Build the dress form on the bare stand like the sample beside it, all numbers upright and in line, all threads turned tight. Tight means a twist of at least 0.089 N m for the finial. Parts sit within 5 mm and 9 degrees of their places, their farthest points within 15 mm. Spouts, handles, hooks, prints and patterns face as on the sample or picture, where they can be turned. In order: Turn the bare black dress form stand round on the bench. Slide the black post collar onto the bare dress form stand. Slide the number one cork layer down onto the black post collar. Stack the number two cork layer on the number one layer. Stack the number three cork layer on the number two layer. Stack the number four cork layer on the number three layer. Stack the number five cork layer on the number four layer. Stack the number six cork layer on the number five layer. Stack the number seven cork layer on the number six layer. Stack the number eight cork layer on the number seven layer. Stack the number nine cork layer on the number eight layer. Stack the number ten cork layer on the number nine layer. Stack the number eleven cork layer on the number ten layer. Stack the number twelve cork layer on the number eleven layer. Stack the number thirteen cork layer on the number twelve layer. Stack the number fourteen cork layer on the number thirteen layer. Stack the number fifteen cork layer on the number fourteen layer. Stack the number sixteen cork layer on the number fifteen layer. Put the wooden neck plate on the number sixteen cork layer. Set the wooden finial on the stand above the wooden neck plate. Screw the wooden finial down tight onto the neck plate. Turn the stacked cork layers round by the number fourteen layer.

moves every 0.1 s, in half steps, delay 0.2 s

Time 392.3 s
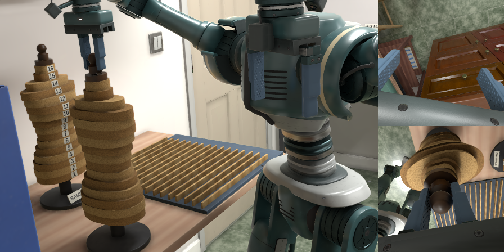C518 R442549522499600500415500553029e460516592 L531550421500600499546500411110e604512411

hold
R498506498
R496506499
R498506500
R498504502
R496506501
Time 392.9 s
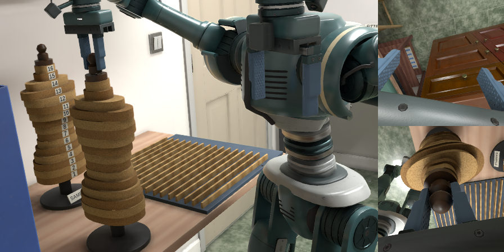C518 R442549522500600500415500552029e459517592 L531550421499600499546500411110e604512411

R497506504
R499506504
hold
hold
R501506504
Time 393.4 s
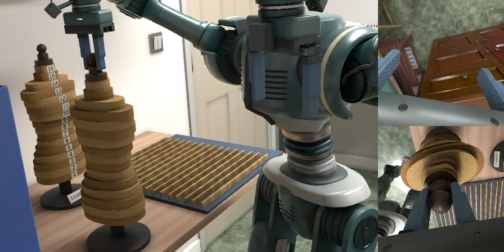C518 R442549522499600500415500552029e459517592 L531550420500600500546500411110e604512411

R503506505
R504506503
hold
R506504501
R506504499
R504506499
R505506497
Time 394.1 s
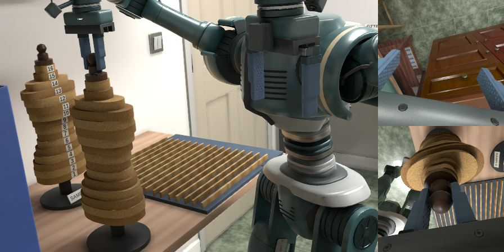C518 R442549522499600500415500553029e459517592 L530550421500600499546500411110e603512411

R505504495
R503504494
hold
R501506492
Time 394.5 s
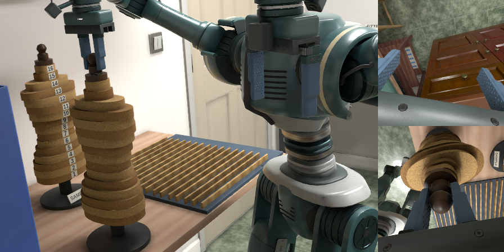C518 R442549522499600500415499553029e459517592 L531550421500600499546500411110e603512411

R499506492
R497504493
hold
R495506495
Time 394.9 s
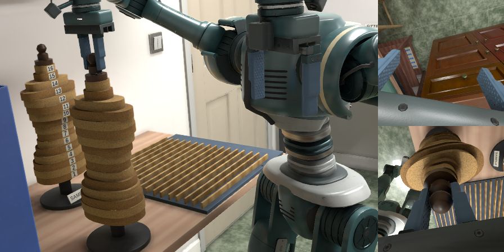C518 R442549522500600501415499553029e459517591 L531550421500600499546500411110e604512411

hold
R494506497
R492506499
R492506501
R494506501
R493506503
R493506505
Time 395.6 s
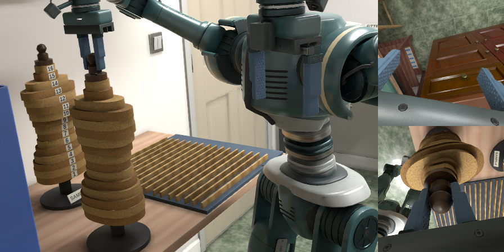C518 R442549522500600500415500552029e459517592 L531550421499600499546500411110e604512411

R493506507
R495506507
R497508508
R499506508
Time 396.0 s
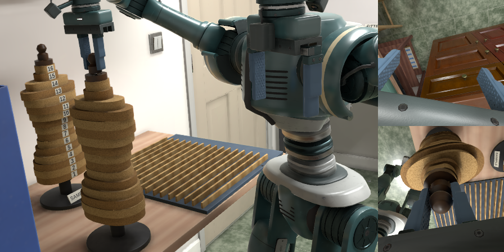C518 R442549522500600500415500552029e459517592 L531550420499600500546500411110e604512411

R500506510
R501506508
R503506507
R505506507
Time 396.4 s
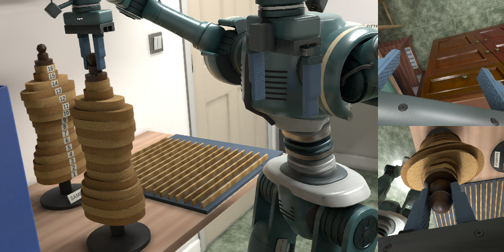C518 R442549522500600499415500552028e459517593 L531550420500600500546500411110e604512411

R505506505
R506506503
R504506501
R502506498
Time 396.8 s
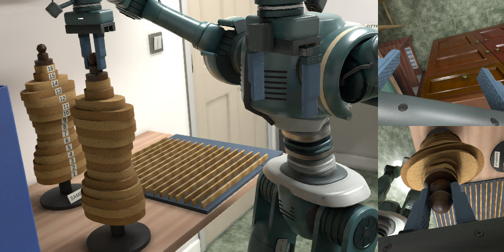C518 R442549522499600499415500553028e459517593 L531550420500600500546500411110e603512411

R500504498
R500504498
R500504498
R498504498
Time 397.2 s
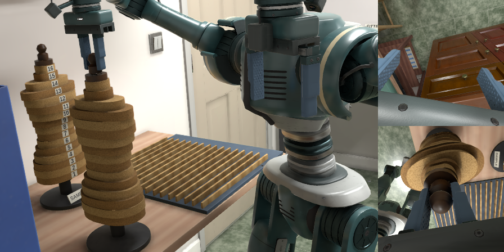C518 R442549522499600500415500553028e459517592 L531550421500600499546500411110e603512411

R498506498
hold
R499506496
R499506494
R497506493
R497506491
R496506489
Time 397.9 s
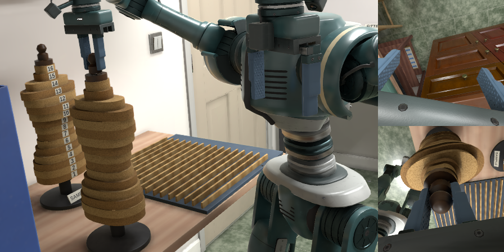C518 R442549522500600500415500553028e459517591 L531550421500600499546500411110e603512411

R494506489
R494506489
R498502498500500500500
R500502500
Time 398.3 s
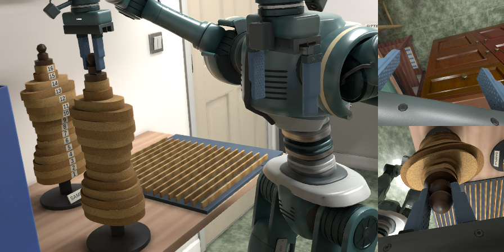C518 R441549521500600501415500553028e459517590 L531550421499600499546500411110e604512411

hold
hold
hold
R497500493500518500500
R497502495500554502500
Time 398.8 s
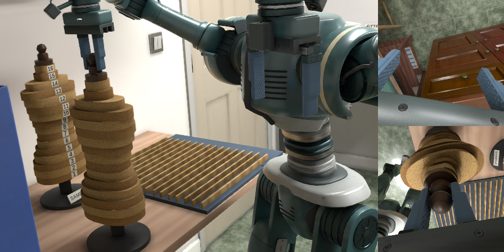C518 R442549522500600501415499552028e459517591 L531550421500600499546500411110e604512411

R497502495500584502500
R497504495499596504500
R497504493501598504500
R497504495501598504500
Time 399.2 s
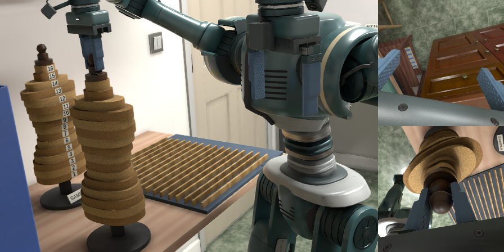C518 R442549522501600501450500587028e459516591 L531550421500600499546500411110e604512411

R497504495502598502500
R497502495502598502500
R497502495501598504500
R497502495501598504500
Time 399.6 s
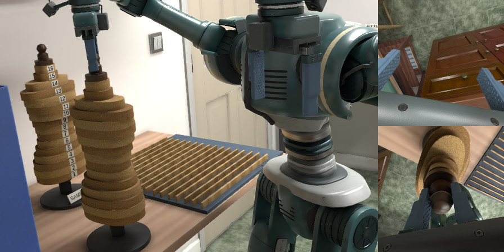C518 R442549522501600501517499599028e460515592 L531550421500600499546500411110e604512411

R497504495502598502500
R497504493502598502500
R497502493502598502500
R497502493502598502500
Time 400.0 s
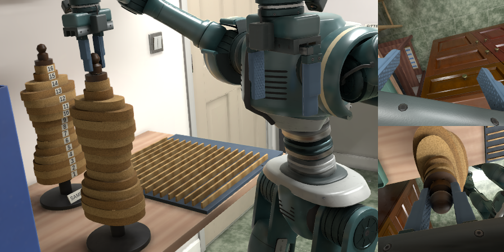C518 R442549522500600501570499571028e461513592 L531550421500600499546500411110e604512411

R499502496502598502500
R499504496502598502500
R497502495502598502500
R497502493502598502500
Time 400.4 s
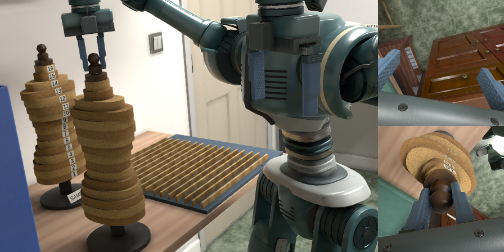C518 R442549522500600502599500510028e463511591 L531550421500600499546500411110e604512411

R497502493501598504500
R497502493501598504500
R497502495501598504500
R497502495499598504500
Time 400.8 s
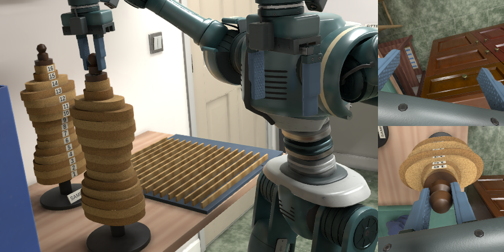C518 R442550522501600502583500445028e464509591 L531550421500600499546500411110e604512411

R497502493501598504500
R497502493501598504500
R497504493501598504500
R499502496501598504500
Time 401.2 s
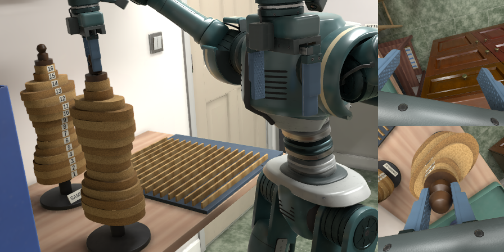C518 R442550522501600501520501402028e466506591 L531550421500600499546500411110e604512411

R499502496502598502500
R499502496502598502500
R499502494502598502500
R499504494502598502500
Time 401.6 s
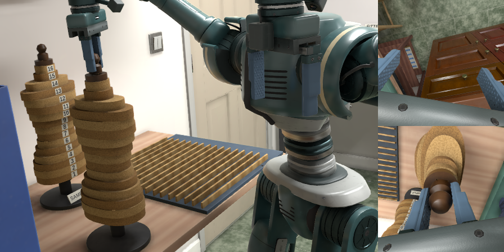C518 R442550522501600501453501412028e468504591 L531550421500600499546500411110e604512411

R499504494502598502500
R499502494502596502500
R499502494502586502500
R499502494502552500500
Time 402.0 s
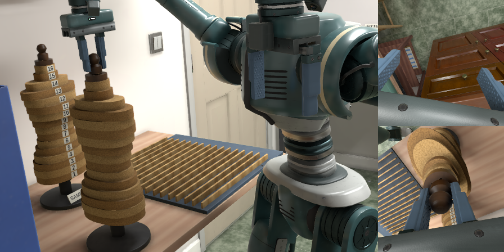C518 R442550522500600501411501454028e471501590 L531550421500600499546500411110e604512411

R499502496500520500500
hold
hold
R498500498500500500500
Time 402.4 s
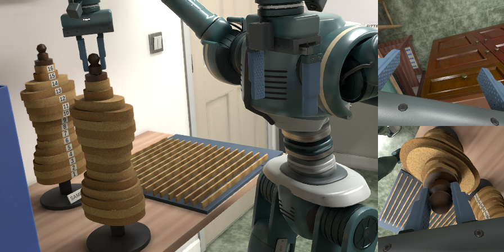C518 R442550522501600501401501484028e472499590 L531550421500600499546500411110e604512411

hold
hold
hold
R500500500
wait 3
R500500500500500500511
hold
hold
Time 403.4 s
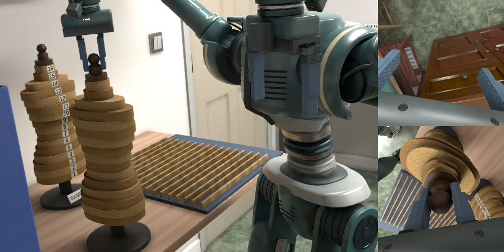C518 R442550522500600501401501484032e472499590 L531550421500600499546500411110e604512411

hold
R500500500500498500500
R498502498498464500500e479522505
R499502496498420500500
R496504497498392498500
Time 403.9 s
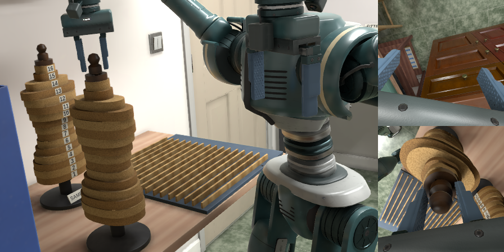C518 R442550522500600501402501481039e471501590 L531550421500600499546500411110e604512411

R498502498498386498500
R500500498498386498500e488518502
R502500500498386498500
R500500500498384498500e490514500
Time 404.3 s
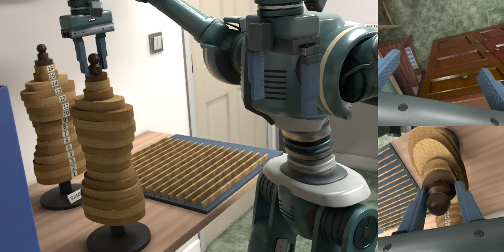C518 R441550521501600501441501419039e465507591 L531550421500600499546500411110e604512411

R500500500498384498500
R500500500498386498500
R500500500498386498500e486520500
R500500500498386498500
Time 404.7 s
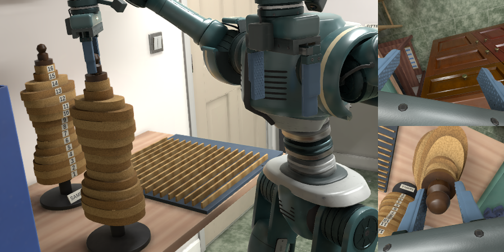C518 R441550521501600501529500404039e463511591 L531550421500600499546500411110e604512411

R500500500498384500500
R500502500498384498500e488518498
R500500500498386498500
R500500500498386498500
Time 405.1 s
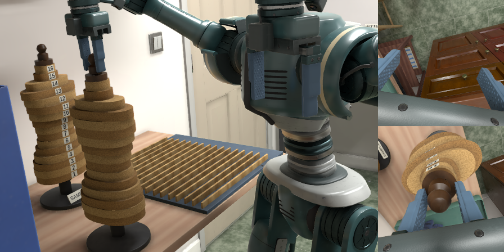C518 R441550521501600501590500456039e460515591 L531550421500600499546500411110e604512411

R500500500498386498500e490516496
R500500500498384498500e496508497
R500500500498384500500e498504498
R500500500498386500500e502496500
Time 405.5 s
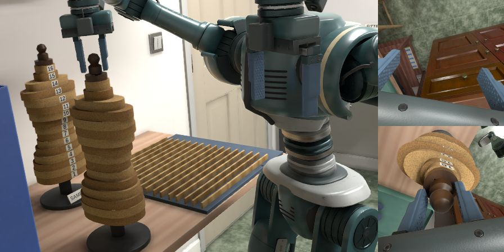C518 R441550521501600501593499536039e458518591 L531550421500600499546500411110e604512411

R500500500498386498500e500498500
R500500500498384498500e500500500
R500500500498384498500e500498500
R500500500498386498500
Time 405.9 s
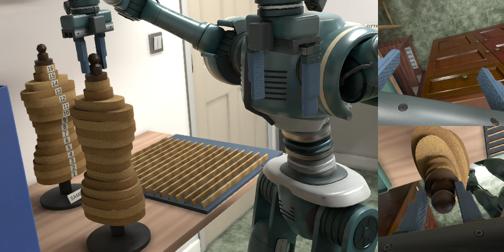C518 R442550521501600501546499589039e458518591 L531550421500600499546500411110e604512411

R500500500498388498500e500498500
R498502500498422500500
R500498500500466500500e506490501
hold
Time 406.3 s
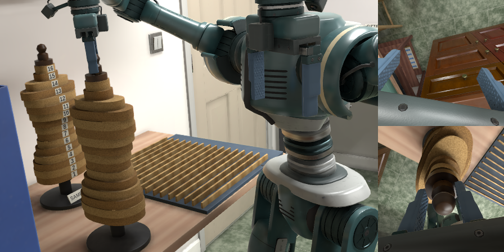C518 R441550521500600501466499594039e458518591 L531550421500600499546500411110e604512411

R500500500500500500500
R500500500500500500460
hold
R500500500
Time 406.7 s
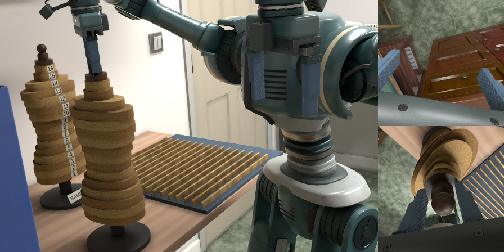C518 R441550521500600501463499593038e459517591 L531550421500600499546500411110e604512411

hold
R501500496500504500500
R501500496500538502500
R501500496500580502500e510486502
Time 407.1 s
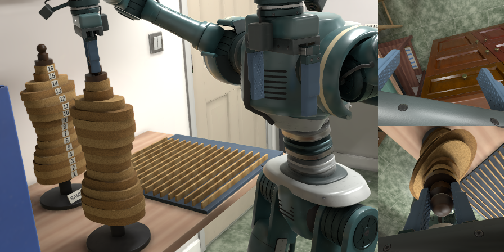C518 R441550522500600502463499593029e459517591 L531550421500600499546500411110e604512411

R501500496500608502500
R501500496501616504500
R501500496501616504500e512478500
R501500494502616502500
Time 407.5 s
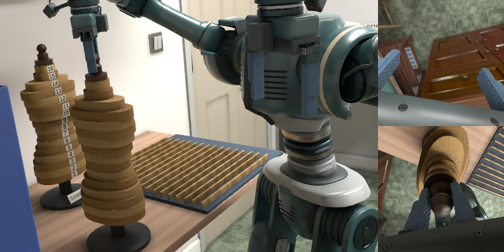C518 R441550522501600501519499598029e460515591 L531550421500600499546500411110e603512411

R501500494502616502500e515476496
R501500494502616502500
R501500494501616504500e517476497
R499500494501616504500
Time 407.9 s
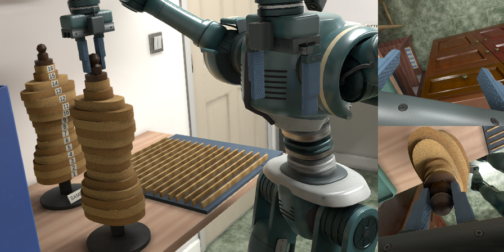C518 R441550522500600502585499553029e463510591 L531550421500600499546500411110e604512411

R499500494502616502500e517474495
R499500494499616504500
R499500494501618504500e521472495
R497500495501618504500
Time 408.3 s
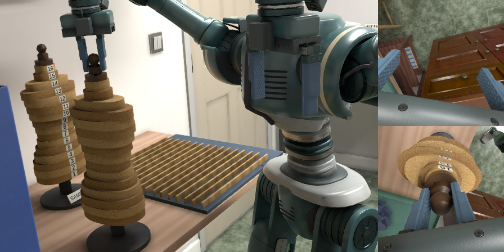C518 R442550522501600502597500475029e466506591 L531550421500600499546500411110e604512411

R497500495501616504500e511488496
R497500495501616504500
R497502495501616504500e503496496
R497502495503616505500e501498496
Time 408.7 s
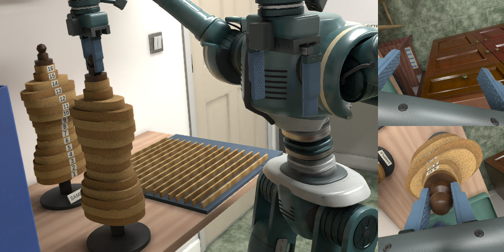C518 R442550522501600502547501412029e469503590 L531550421500600499546500411110e604512411

R497502495503618505500e499500496
R496500497503618505500e496502497
R496500497504616503500
R496500497504616503500e499500496
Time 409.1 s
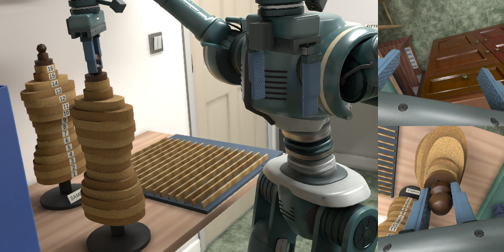C518 R442550522501600501467501406029e469503591 L531550421500600499546500411110e604512411

R496500497504616503500
R496500497504614503500
R496500497502580502500
R496500497502536502500
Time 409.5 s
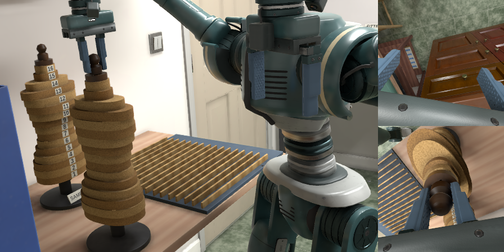C518 R442550522501600501405501468029e470502590 L531550421500600499546500411110e604512411

R498500498500510500500
hold
hold
R498500498500500500511
